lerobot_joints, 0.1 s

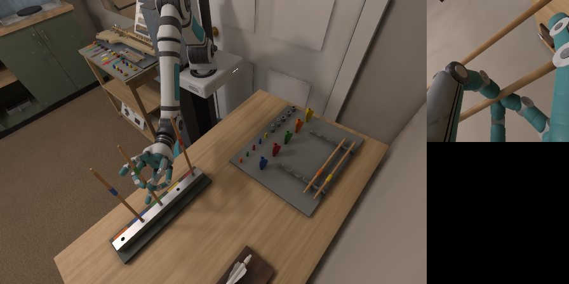R joints 59 31 111 -1 -50 -89, 451 -639 182, 53 -85 -2, 85 53 0, 5, tips 0 -10 131, 89 -29 145, 6 8 131, -6 8 131, -89 -29 145. Torso joints 530. Base. Camera 837 -693 718, -49 42 -76, 74 66 -11
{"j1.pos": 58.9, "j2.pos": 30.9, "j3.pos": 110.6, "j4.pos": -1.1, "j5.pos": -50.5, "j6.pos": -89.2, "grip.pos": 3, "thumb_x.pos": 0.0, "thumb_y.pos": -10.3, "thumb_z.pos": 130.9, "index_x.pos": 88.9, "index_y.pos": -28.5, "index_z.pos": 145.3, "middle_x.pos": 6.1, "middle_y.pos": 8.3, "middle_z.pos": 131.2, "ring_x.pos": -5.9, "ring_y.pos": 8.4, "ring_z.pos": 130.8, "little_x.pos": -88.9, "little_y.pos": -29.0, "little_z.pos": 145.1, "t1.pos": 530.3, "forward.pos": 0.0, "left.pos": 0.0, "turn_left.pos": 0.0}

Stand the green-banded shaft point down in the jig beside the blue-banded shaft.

{"j1.pos": 58.8, "j2.pos": 31.4, "j3.pos": 110.3, "j4.pos": -1.1, "j5.pos": -50.7, "j6.pos": -89.2, "grip.pos": 0, "thumb_x.pos": 0.0, "thumb_y.pos": 3.9, "thumb_z.pos": 118.2, "index_x.pos": 88.9, "index_y.pos": -28.5, "index_z.pos": 145.3, "middle_x.pos": -1.0, "middle_y.pos": -3.7, "middle_z.pos": 120.2, "ring_x.pos": 1.3, "ring_y.pos": -2.4, "ring_z.pos": 121.1, "little_x.pos": -89.3, "little_y.pos": -29.3, "little_z.pos": 145.1, "t1.pos": 530.4, "forward.pos": -0.2, "left.pos": 0.1, "turn_left.pos": 0.0}
